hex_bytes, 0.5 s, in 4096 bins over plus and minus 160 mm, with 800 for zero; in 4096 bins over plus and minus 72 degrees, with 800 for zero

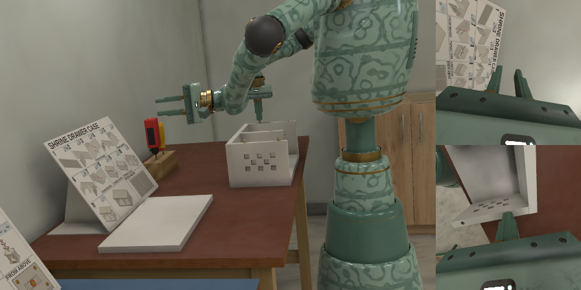R 124 324 1976, 0 100 1, -98 -1 21, 0. L -186 184 1486, -100 1 7, -1 -100 0, 26. Base. Camera 1297, -2 21 98, 99 11 0

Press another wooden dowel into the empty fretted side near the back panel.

80780282A800800800FFD800800800800800800C3C800800800
